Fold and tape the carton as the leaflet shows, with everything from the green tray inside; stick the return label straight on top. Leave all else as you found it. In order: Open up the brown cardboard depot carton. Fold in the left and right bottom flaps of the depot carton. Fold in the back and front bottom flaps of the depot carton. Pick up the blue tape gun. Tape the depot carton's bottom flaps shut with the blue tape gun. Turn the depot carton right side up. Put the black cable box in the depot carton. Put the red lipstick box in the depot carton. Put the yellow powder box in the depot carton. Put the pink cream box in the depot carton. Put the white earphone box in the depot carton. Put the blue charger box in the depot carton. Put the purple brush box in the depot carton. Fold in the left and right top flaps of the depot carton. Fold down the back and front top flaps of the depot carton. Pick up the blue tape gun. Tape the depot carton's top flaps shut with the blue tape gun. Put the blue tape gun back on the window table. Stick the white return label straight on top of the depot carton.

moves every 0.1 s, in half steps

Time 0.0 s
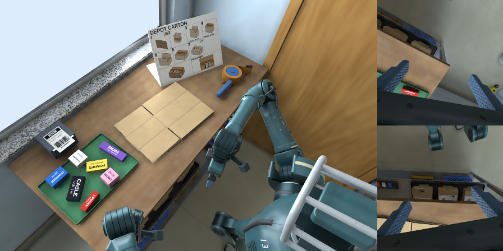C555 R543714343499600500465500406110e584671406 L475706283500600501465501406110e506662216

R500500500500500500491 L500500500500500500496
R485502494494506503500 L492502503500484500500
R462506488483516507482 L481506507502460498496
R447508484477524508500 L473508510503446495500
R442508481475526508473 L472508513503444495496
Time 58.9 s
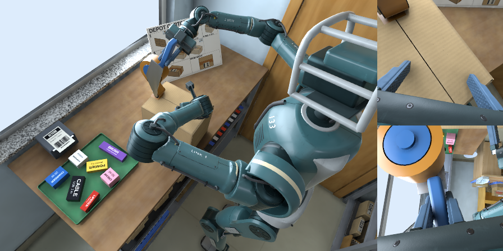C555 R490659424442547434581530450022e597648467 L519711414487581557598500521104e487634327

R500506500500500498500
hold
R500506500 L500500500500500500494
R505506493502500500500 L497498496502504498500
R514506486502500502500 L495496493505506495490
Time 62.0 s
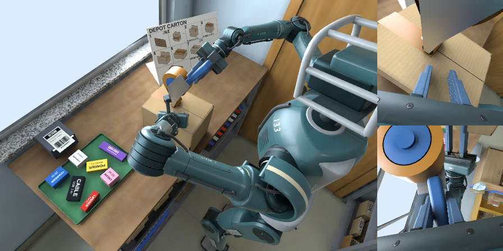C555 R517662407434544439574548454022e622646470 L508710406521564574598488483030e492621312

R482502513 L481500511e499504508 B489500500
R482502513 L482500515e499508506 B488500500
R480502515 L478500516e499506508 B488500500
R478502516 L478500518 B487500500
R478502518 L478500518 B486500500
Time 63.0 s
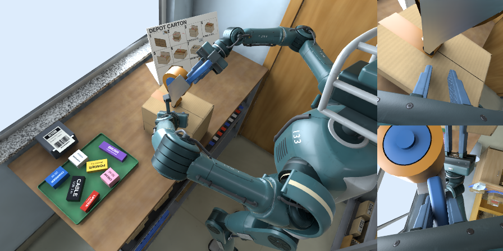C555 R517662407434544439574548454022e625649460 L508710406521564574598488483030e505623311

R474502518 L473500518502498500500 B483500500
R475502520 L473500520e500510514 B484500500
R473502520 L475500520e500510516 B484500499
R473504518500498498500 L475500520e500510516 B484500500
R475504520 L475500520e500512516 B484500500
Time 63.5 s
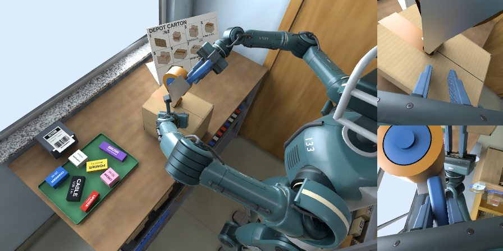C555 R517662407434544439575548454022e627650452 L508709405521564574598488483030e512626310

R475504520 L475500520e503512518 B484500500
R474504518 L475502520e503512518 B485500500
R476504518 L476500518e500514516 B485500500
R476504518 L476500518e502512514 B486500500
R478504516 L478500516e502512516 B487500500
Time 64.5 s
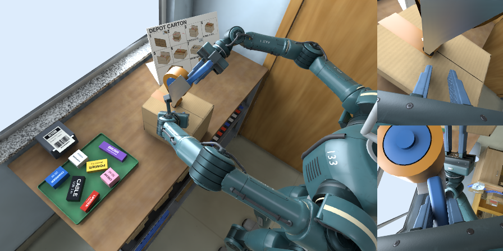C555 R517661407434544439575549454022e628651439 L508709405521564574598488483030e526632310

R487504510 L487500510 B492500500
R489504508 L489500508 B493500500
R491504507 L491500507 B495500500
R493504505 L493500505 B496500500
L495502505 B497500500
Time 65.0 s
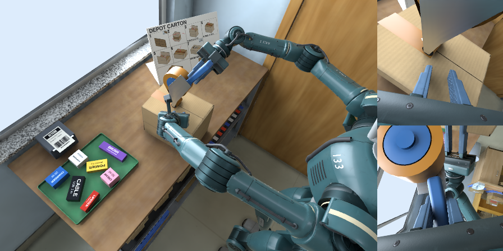C555 R517661407434544439575549454022e627651435 L508709405521564574598488483030e529634310

R498504502 L496502503
hold
R498504500
hold
hold
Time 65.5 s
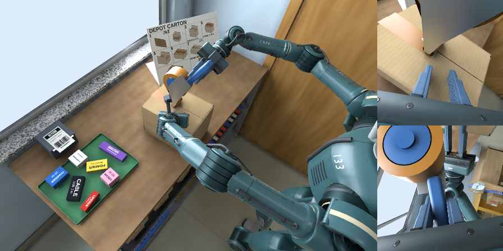C555 R517661407434544439575548454022e627651434 L508709405521564574598488483030e529635310

R507502493500500502500
R514506484
R521508479500498502500
R525510478502498502500 L500502500
R534514474503500504500
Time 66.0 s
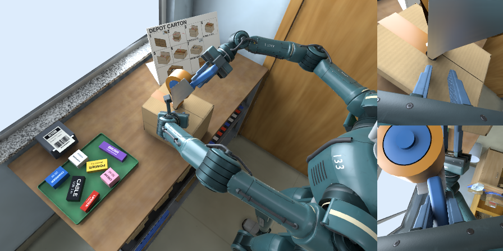C555 R521662403432542440573553456022e633652437 L508710405521564574598488483030e529635310

R544516471503500506500
R552518468505498505500
R554518467505498503500
R552518468503500504500
R552516468503500504500
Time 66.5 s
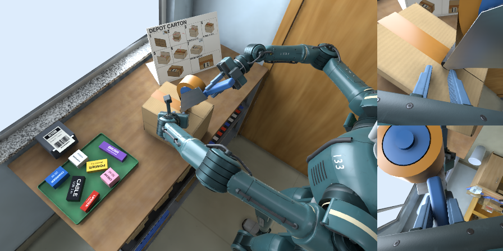C555 R534665395428539442566563459022e647654443 L508710405521564574598488483030e529635310

R553516465505498505500
R553514465505498505500
R553514465505500505500
R552514468505500505500
R552512468505498505500
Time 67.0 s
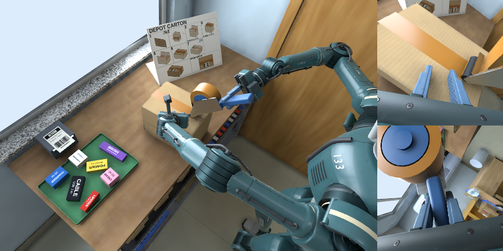C555 R549669386424535445560571463022e661653445 L508710405521564574598488483030e529635310

R550512468505498505500
R546510471503500506500
R544506473503500504500
R542508473502500502500 L500502500
R538514474e522490499 L500506500
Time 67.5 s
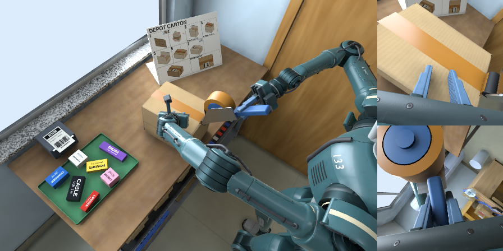C555 R562672378423533446556575466022e671651445 L508710405521564574598488483030e529635310

R527518480503500506500
R518530487 L500508500
R508538497503498506500
R494536503
R480524513503500504500
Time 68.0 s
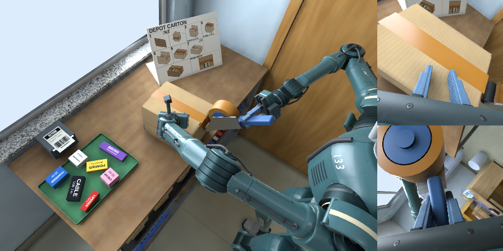C555 R566681375422531445554577467022e673654445 L508710405520564575598488483029e529635310

R469508521505500503500e476484502
R474490518e480474501
R485482510503500504500e492480501
R493500509
R497524507
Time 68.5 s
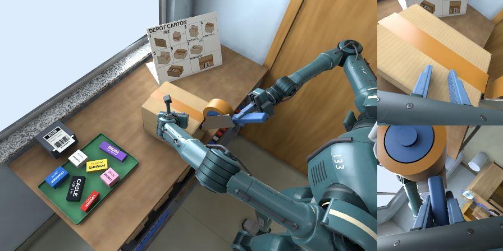C555 R561681377422532446554577468023e668650445 L508710405520563575598489484030e529635310

R497536507
R497534507
R492516511500500498500
R482494515495500493500e488484502
R478484516495500491500e488496500
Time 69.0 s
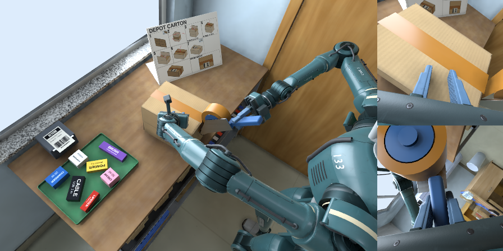C555 R560687378423533445557575466023e666652445 L508710406520563575598489484030e529635310

R476480518492502487500e490508500
R471476521489502483500e482508499
R469474521489500483500e473498498
R469474521487500484500e471492498
R487478510493502491500e490490500
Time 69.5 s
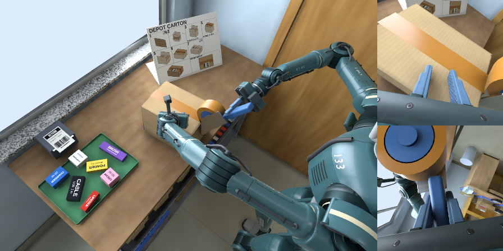C555 R552681383431541440571557458023e660653445 L508710406520563575598489484030e529636310

R513486494e510486500
R531488481502502502500e523482503
R537490478
R526492484
hold
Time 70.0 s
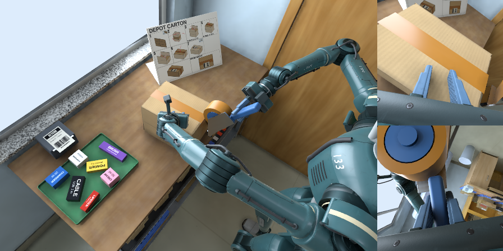C555 R559678380431542441571556457023e665649445 L508710406520563575598489484030e529635310

hold
hold
hold
R500498502500500502500
hold
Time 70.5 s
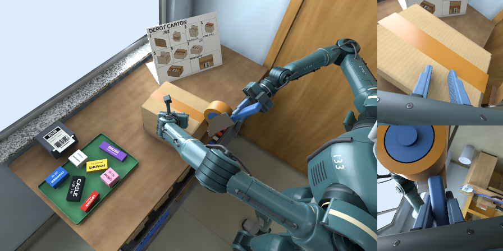C555 R559678379431541440571556457023e665649445 L508710406520563575598489484030e529635310

hold
R537470529 L501488494
R571444556 L498472490500500498503
R579458569506502497500 L498460486507492503500e491472465
R565494569509504491500 L501462482513484506508e483474442
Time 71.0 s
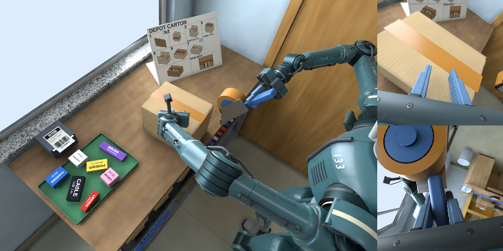C555 R573671392431545443572555457023e681649444 L507704403516561577599490487037e528631306

R546540574514506484500 L502468475523472506500e472492413
R532576578519508479500 L506472473530464510508
R526584573519510479500 L510476474526466510500
R522576563517510481500 L508480474522472509500
R524572563519510479500e506502501 L508482472517474507507e489616419
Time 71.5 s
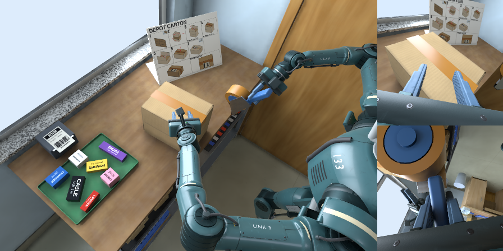C555 R580688409437563455578548459022e690650442 L510698397489544589599498513049e520644279

R531574570526512472500e498494502 L517484467507478505500e499582441
R543576578531514465500 L533490465494484501506e502534463
R551574583532516459500 L547496466481492497500e500488484
R555572582536518458500e484494502 L553502465472496492506
R555568580538518458500e477492506 L553502465470498492500
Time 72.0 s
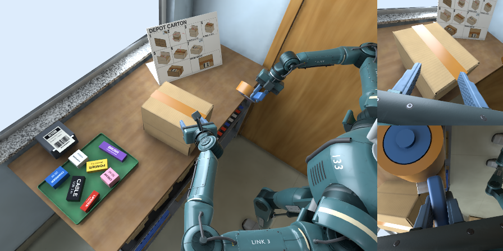C555 R592711433463592489586529458022e688649442 L521695386478554581596500526068e520650270

R557568578538518458500 L553502463472500492505
R556574574536518456500 L547506466474500492500
R552572573536518456500 L540502473477498494503
R551572569538518456500 L535502476481498495500
R551572565538518458500e426516507 L531502477483500495504
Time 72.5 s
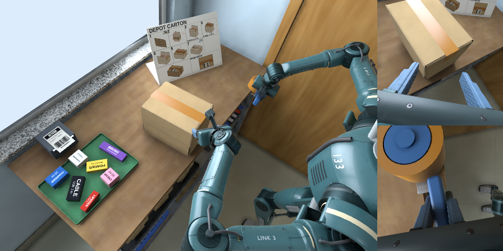C555 R607732454505597524585509448022e677651444 L533696378481571567596500527080e521640272

R551572565538518456500e418520505 L531500477483500495500
R545562558534516460500 L529500481483500497500
R527534532523508476500 L517500489
R507508509
R502498500 L500500498
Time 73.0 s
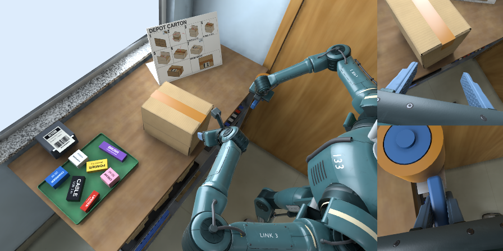C555 R614744463528587540581501442022e663656445 L537696375483578561596500527080e521637273

hold
hold
R500496500504502497500
B504500500
B515500500
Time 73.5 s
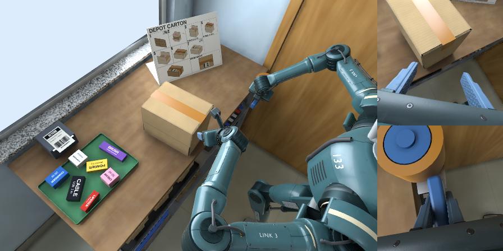C555 R613743464529587541581501441022e662656445 L537696376483577561596500527080e521637274

R498500500502500498500 B530499500
B543499499
R496500503 B552499499
B557498500
B557498500
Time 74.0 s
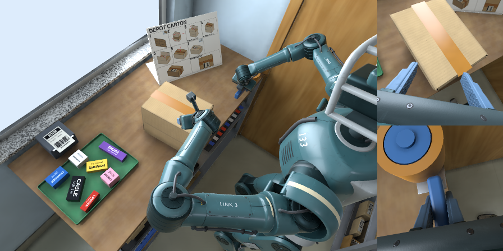C555 R592744481529587540581500441022e643656460 L516696392483578561596500527080e502637289

B554499499
B547499499
B536499500
B523499500
L504498497500498500500 B509500500
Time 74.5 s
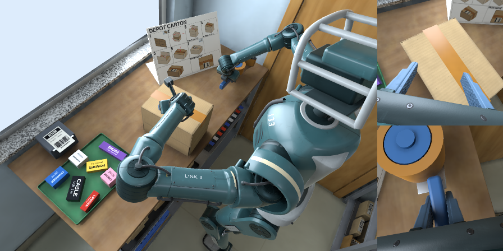C555 R576744494530587540581500441022e625656475 L499696406483578561596500527080e483637304

hold
hold
hold
L498500500
hold
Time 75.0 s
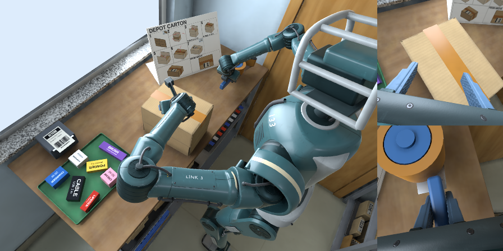C555 R577744493529587540581500441022e625656474 L500696405483578560596500528080e483637304

hold
hold
hold
L454508515496506499505
L405516529492510499510
L390520533490512498500
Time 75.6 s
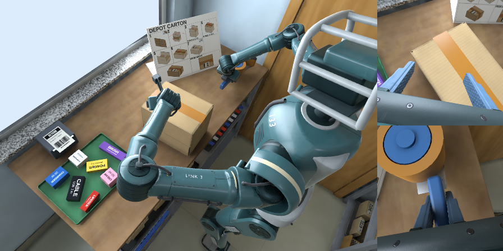C555 R577744493529587540581500441022e625656475 L486698409486581558597500523090e483638305

L392518535490512498505
L392516535492512499500
L390516533492512499505
L396516532492512499500
L404516531492510499500
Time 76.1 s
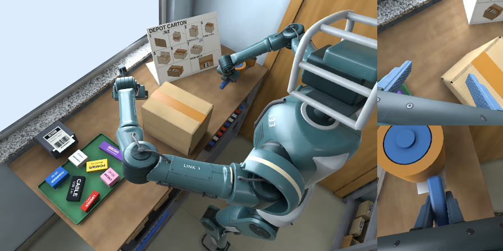C555 R577744493529587540581500441022e625656475 L457703419494586551599500512100e483645318

L436510520494508499500
L477504506
L496500501
hold
hold
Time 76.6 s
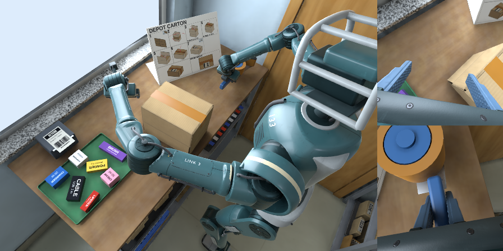C555 R577744493529587540581500441022e625656475 L451704420496587550600500509100e485648326

R500492500 L534496495502496502500
R500484498 L583492489504494501500
R500478498 L617490484504494501503e495454452
R500476500502500500500 L627490482504492501500e499454466
R491462497495498505500 L629490484504492499500e502460473
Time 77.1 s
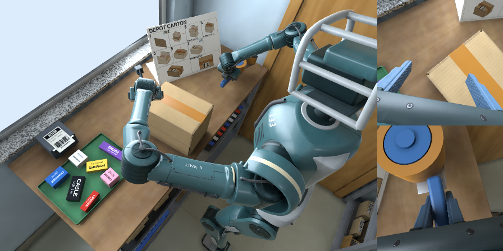C555 R577739493529587539581500441022e626654475 L477702417491585553599501515100e483640316

R480438489486496512500 L629490484506492499500
R471412480479496520500 L625490483506492501504
R462390476470494527500 L625490483504494499500
R453382471466492530500 L617490486504494499500
R444382468466492530500 L601492488504494499500e507490533
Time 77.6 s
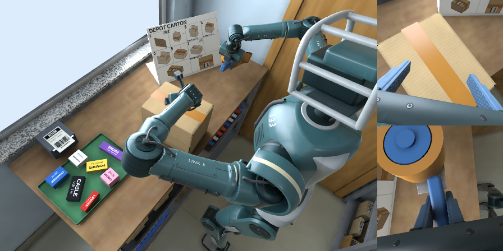C555 R567712487505599514584504445022e638647474 L511699413487582556598501521104e485634318

R434386464468494527500 L571496491504496499500e509492531
R423392457472494527500 L538498496
R414400453474494526500e466476501 L514500498
R411402451475494524500e453470499
R411402451475494524500e449474498
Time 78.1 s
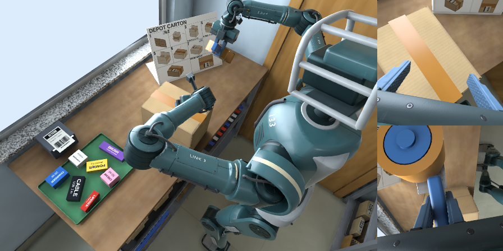C555 R545684474481597484585509449022e632640474 L519699412487581557597500523104e486633322

R411402449473494524500e447482496
R409410449475494524500e440480493
R403418446475494524500
R396424443477496522500
R393432440477496522500
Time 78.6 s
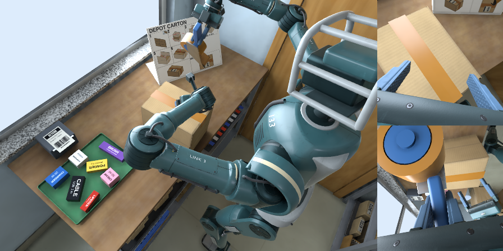C555 R518660458463583459586514451022e613635472 L519699413487581557597500523104e486633322

R393436440477496522500
R394434442477496522500
R393432440477496524500
R393434440475496524500
R400452445477496522500
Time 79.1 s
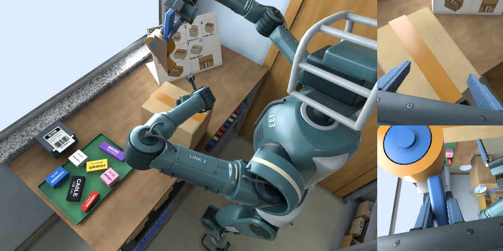C555 R488643441450561438585520451022e588634461 L518699412487581557597500523104e486633322

R412480453482498517500
R427518463488498512500
R445560472491500509500
R463582483495500505500 L502506502
R479580495496500499500 L502516502
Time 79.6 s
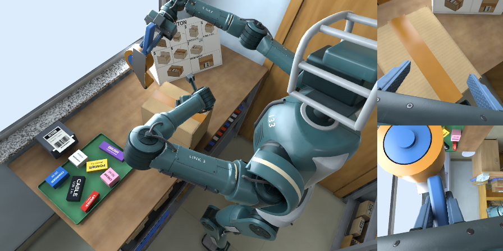C555 R472655433447550431584521451022e573642450 L519700413487581557597500523104e486633322

R490574500 L500522500
R494570501499500496500 L500526498
R500564502499500496500 L502528500500498500500
R504556499500500498500 L500530500
R508544499500500498500 L500532500
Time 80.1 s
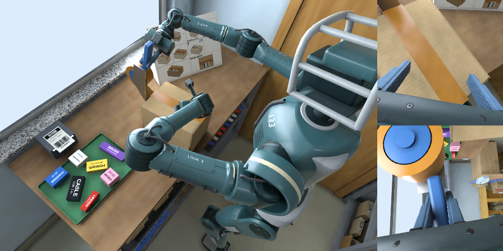C555 R471673433449550431585517450022e572651450 L518708413486581557597500523104e485638323

R513534494 L502534500e497518505
R517522491500500502500 L502524500e499512506
R521508491 L502512500e498506500
R521500489 Le500502502
R522498486
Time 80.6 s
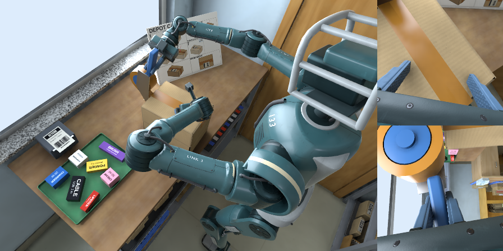C555 R476677430447550431584520450022e579656456 L519711413486580558597500523104e485641324

R521498489
hold
hold
hold
R505486495
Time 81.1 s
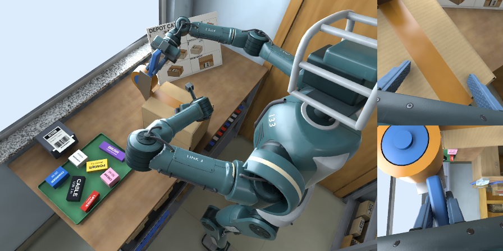C555 R477676429447550431584521450023e582656459 L519711413486580558597500523104e485641325

R505474495
R506466497
R504466497
R504466497497500496500
R503466495
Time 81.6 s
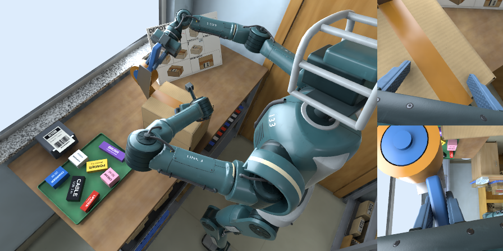C555 R478668429447550432584521450023e582652459 L519711413486580558597500523104e485641325

R506466497498500498500
R507466495498498498500
R509468495500498500500
R511470492500498502500 L500508498
R517480489500500500500 L500506498
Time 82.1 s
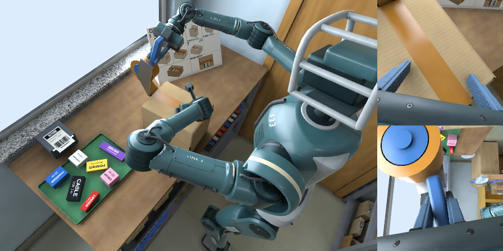C555 R480660428446549432584524451022e583649460 L519711413486580558597500523104e485641325

R519490489500500502500 L500504498
R522498488500500502500 L500500498
R522496486500500500500 L500496498
R517482489 L500484498
R505466495 L500472500
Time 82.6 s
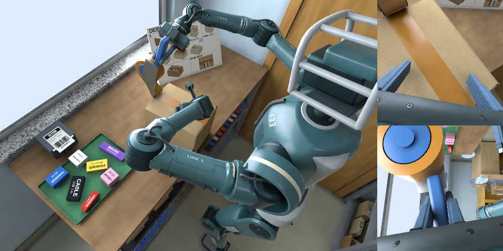C555 R485658425445549433583525450022e589648464 L519709413486581557597500523104e485640324

R500456500 L500470498
R500458500 L500470500
R500474502501500504500 L500482500
L500494500
R500498500
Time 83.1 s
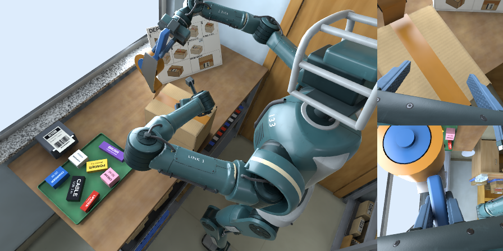C555 R485651425445549432583526451022e588644463 L519704413486581557597500523104e485636323

hold
hold
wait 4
R521482545 L495486491
R544472588 L487474482
R563490593507502495500 L477474485500502500500e499478468
